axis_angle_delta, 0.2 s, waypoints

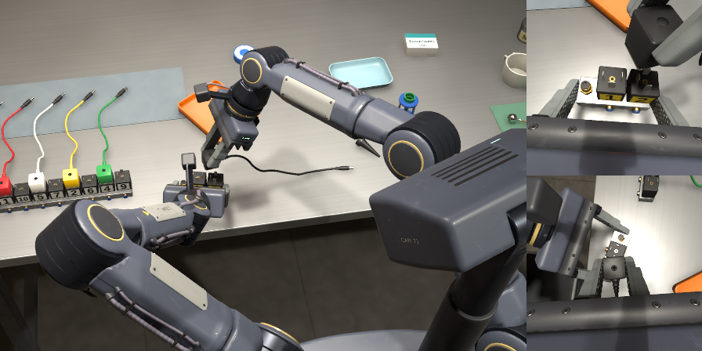R 511 245 152, -11 45 -88, 97 24 0, 27. L 501 269 59, 75 -14 -65, -19 -98 0, 89. Camera -344 279 1242, 59 -9 -80, -12 -99 3

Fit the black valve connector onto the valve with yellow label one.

right position: -0.2 0.1 1.2; rotation: -0.06 0.06 1.00 1.0; gripper: 0.0
left position: 0.0 -0.1 1.5; rotation: 0.00 -0.05 -1.00 9.0; gripper: 8.0
